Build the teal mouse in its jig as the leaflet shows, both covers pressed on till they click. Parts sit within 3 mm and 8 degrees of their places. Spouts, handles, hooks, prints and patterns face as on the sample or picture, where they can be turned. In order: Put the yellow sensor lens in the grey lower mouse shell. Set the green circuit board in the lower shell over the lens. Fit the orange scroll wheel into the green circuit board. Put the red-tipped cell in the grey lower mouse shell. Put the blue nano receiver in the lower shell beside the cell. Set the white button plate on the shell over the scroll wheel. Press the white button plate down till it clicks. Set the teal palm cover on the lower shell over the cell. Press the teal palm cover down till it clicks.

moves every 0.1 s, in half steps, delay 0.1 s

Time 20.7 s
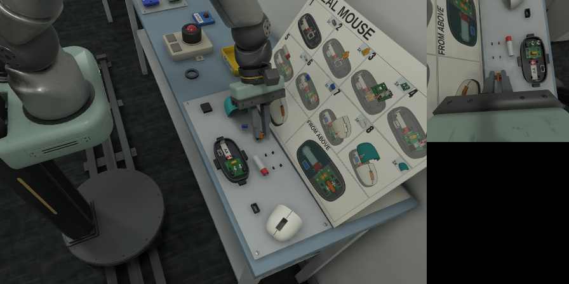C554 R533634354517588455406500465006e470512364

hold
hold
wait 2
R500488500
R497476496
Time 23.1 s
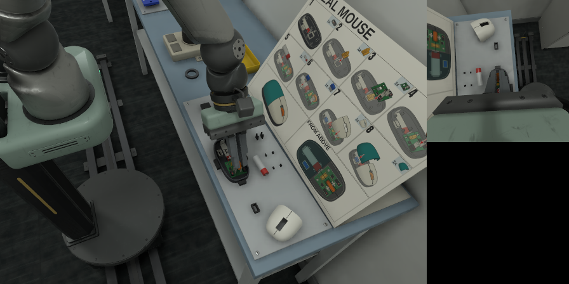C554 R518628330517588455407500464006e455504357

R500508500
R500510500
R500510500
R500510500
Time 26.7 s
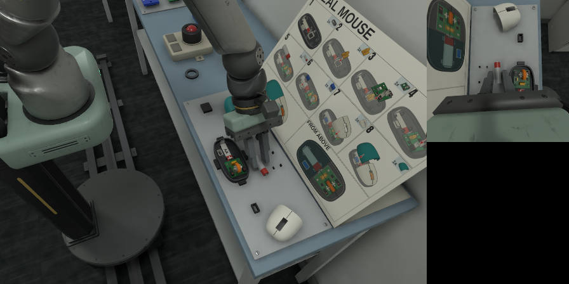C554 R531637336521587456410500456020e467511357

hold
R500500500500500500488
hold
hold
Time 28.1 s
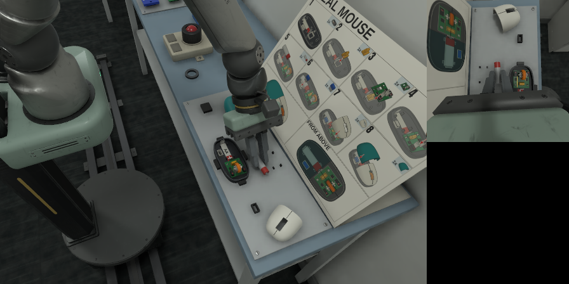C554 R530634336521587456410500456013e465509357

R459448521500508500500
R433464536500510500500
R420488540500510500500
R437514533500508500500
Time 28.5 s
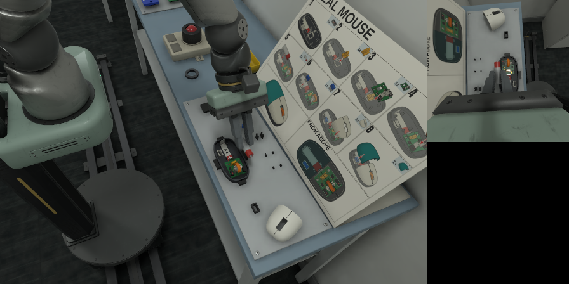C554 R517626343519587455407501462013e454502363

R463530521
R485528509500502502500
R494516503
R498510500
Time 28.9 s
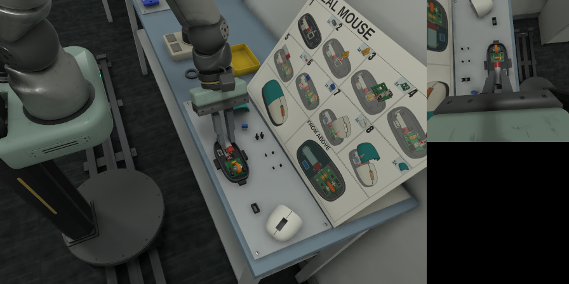C554 R512631346517587455407500464013e456503364

R500508500
hold
R502502500
hold
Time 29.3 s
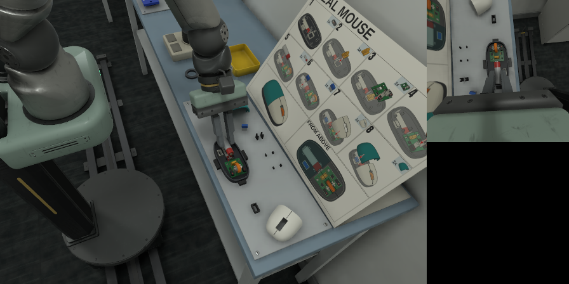C554 R512633346517587455407500464013e457503364

hold
R500502500
R500506500500502500500
R500510500
R502510500
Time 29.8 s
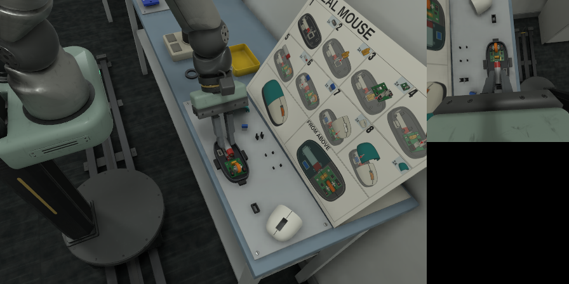C554 R512633346517587454406500465013e458504364

R500510500
R500510500
R500510500
R500510500
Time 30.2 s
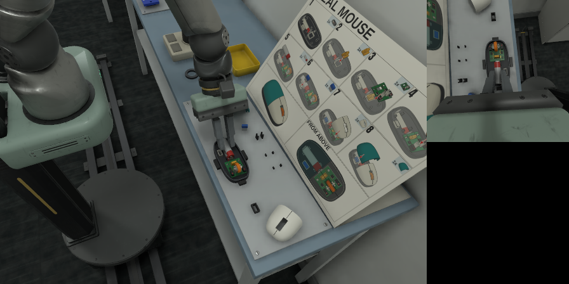C554 R513635346517587454406500465013e460505363

hold
R498508500
hold
hold
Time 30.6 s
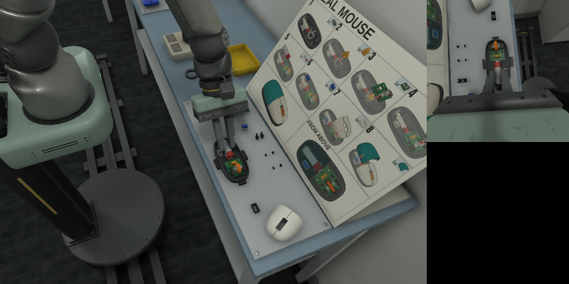C554 R513636346517587454406500465013e460505363

R500500500500500500500
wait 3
R500500500500500500510
R500500500500500500507
hold
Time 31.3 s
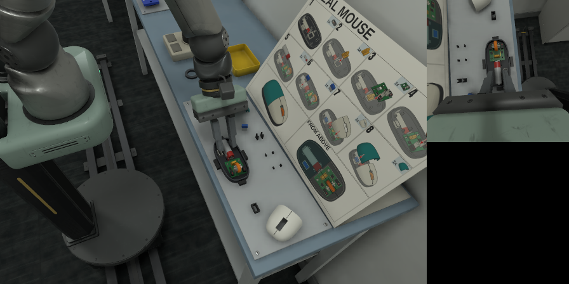C554 R513636346517587454406500465020e460505364

hold
hold
R500496500
R500490500
R499486496
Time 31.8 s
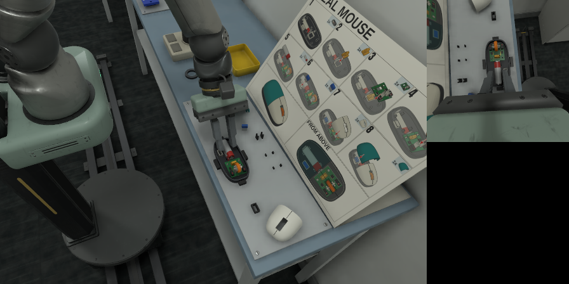C554 R513635346517587454406500465020e459505364

R501482494
R504486489
R505496485500500502480
R506502487
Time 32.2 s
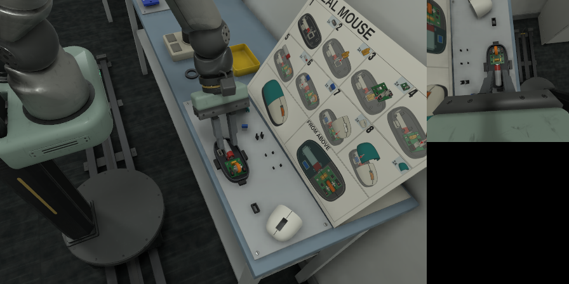C554 R513632344517587454406500465003e457503363

hold
R502504498
R500508500
R500512500
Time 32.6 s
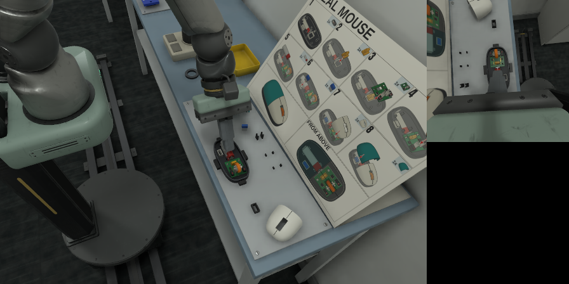C554 R514633343517587454406500465000e458504363

R500516502
R500518502
R500518502
hold
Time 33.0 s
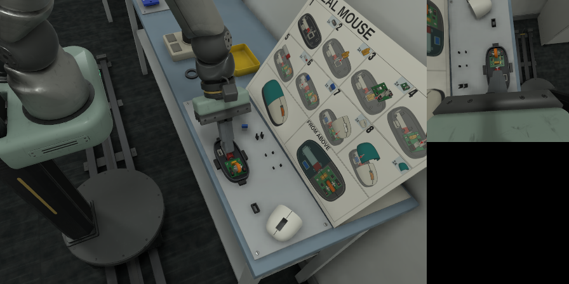C554 R514634343517587453406500465000e460505363

hold
R500506502
R500494502502498500500
R505484507502488500500
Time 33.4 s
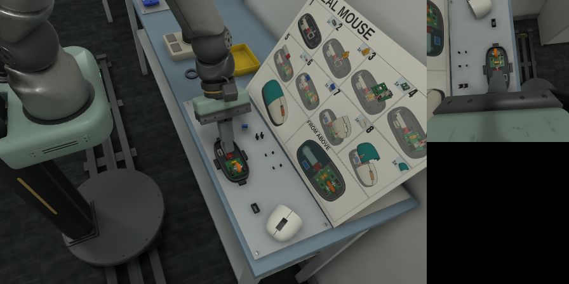C554 R514634343517587454407500465000e459504363

R510476512502474500500
R514476520502458500500
R519480527502446502510
R519486529500440502507
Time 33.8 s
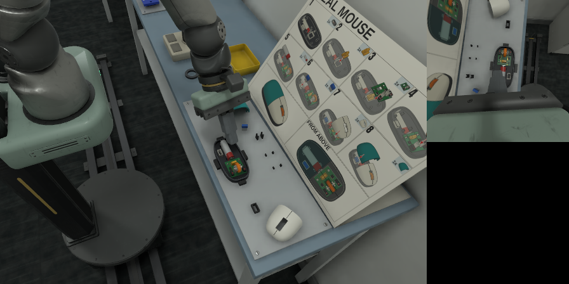C554 R517629347530588462421500438011e452501364

R519490529500438500500
R520490531500438500508
R520494531500438502515
R520496533502438502500
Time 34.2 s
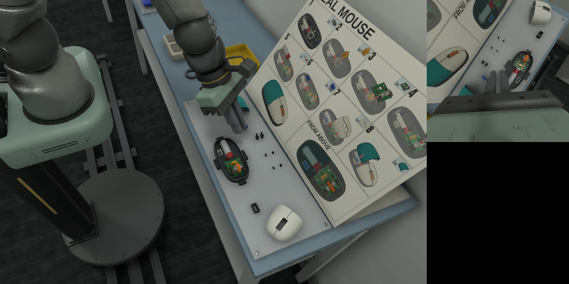C554 R521627354543588480459499409019e448499364

R518496533502440500505
R518500531500452500500
R515506526500464500500
R511510516500480500500
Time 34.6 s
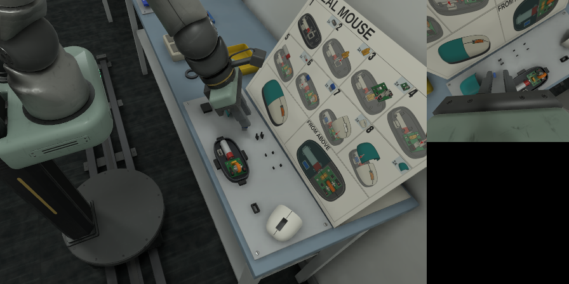C554 R525627361547588497496499400024e448500360

R505512505
R503512504
R502508500
R500504500
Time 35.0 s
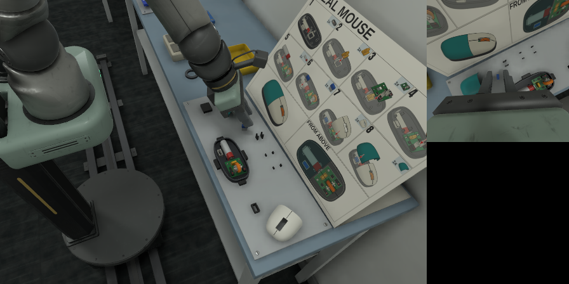C554 R526630362547588499498499400024e450501356

hold
hold
hold
R500510500502498500500
R498520502502496500488
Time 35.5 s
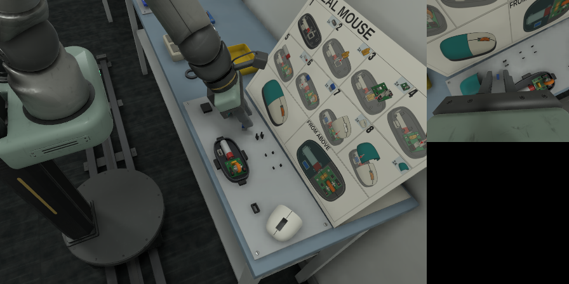C554 R526630362547588499498499400024e451502354

R498524500
R500518502500498500500
R500510500
hold
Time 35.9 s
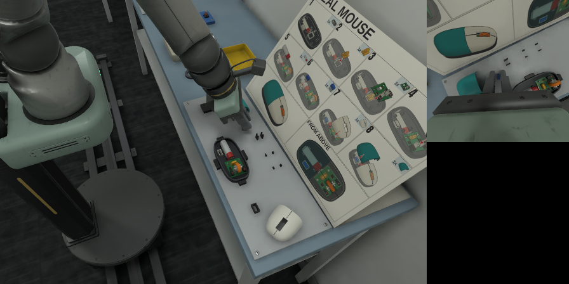C554 R526634362547588500500500400012e453505348

hold
R500500500500500500488
hold
hold
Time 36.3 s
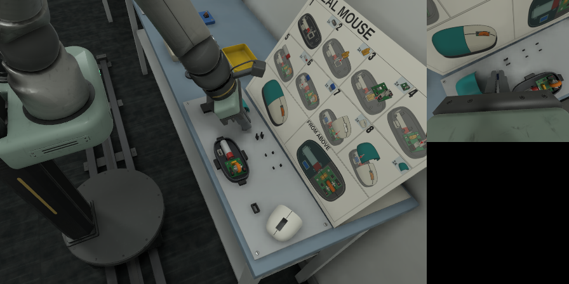C554 R525635362547588500500500400005e453505347

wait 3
R500492500
R500482498500502500500
R495476493500512500500
R489478484500524500500
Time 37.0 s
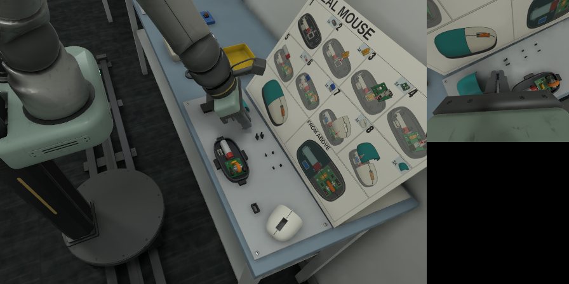C554 R525632361547588499498500400005e451503352

R481482475500540500500e482484534
R476486470500552500500e485486531
R476490470498558500500e491490528
R478492469498560502500
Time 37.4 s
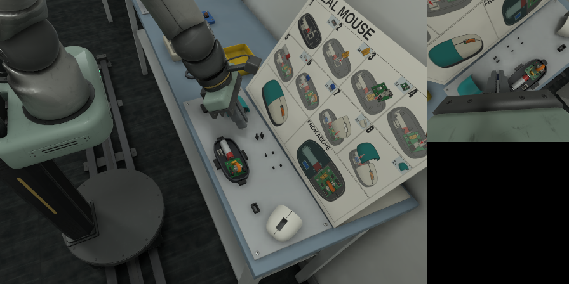C554 R521628356545588485466501406005e447499359

R476494470500560502500
R476496470500558500500
R474496470500558500500
R474498470500558500500
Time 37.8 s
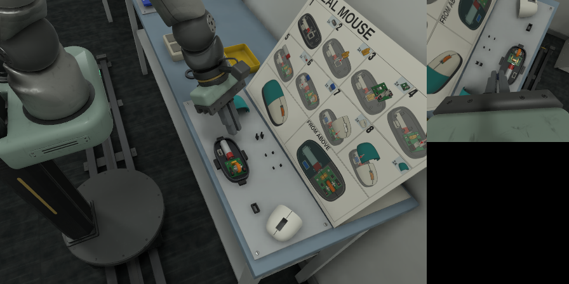C554 R516627349533588467428501431005e447499361

R472500468498552500500
R474504470498544502500
R482510479500528502500
R492514489500512500500
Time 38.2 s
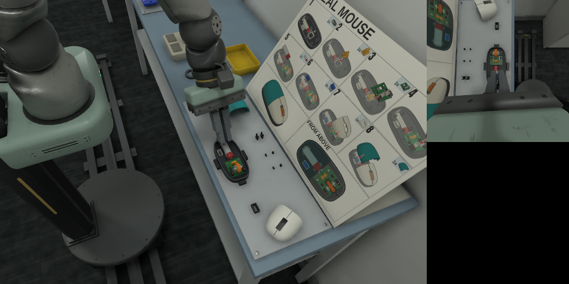C554 R510627343518588457408500461005e450500361

R497512496
R500510500
R500510500
R500508500
